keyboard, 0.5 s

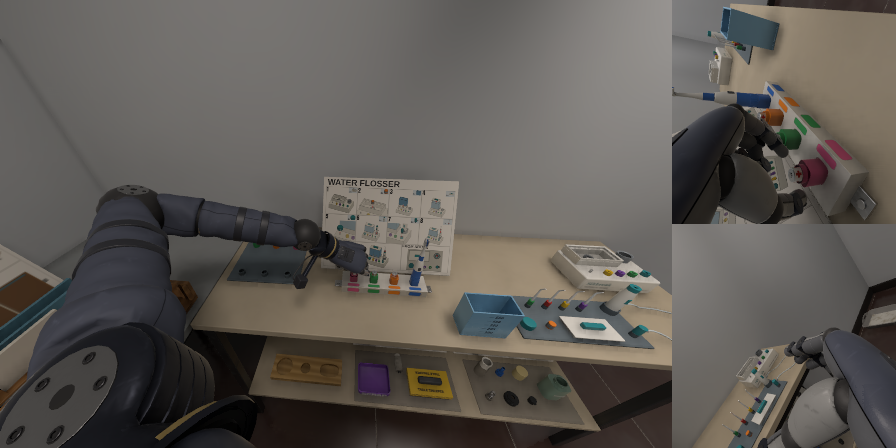R 550 277 -127, -14 21 97, 99 -3 15, 96, tips 15 -12 123, 21 106 124, 4 106 125, -13 107 122, -28 104 102. L 55 498 455, 17 85 51, -94 -2 34, 22, tips 15 -21 125, 15 -74 125, 6 -43 74, -10 -40 65, -21 -39 59. Base. Head 36 36. Camera 567, 0 59 81, 100 0 0

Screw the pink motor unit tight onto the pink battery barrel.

L> a37 r50 w32 k6 j2
